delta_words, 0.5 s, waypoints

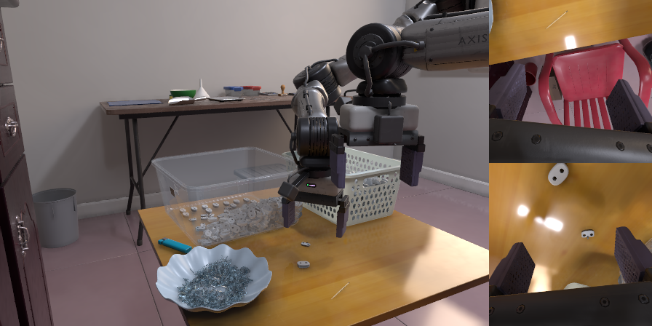R 133 290 662, 0 100 0, -88 0 47, 94. L 187 151 510, 0 100 0, 100 0 3, 94. Camera 350, 0 24 97, 100 2 0

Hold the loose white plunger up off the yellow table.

R left 21 down 32 away 7 cw 3 close 47 L right 0
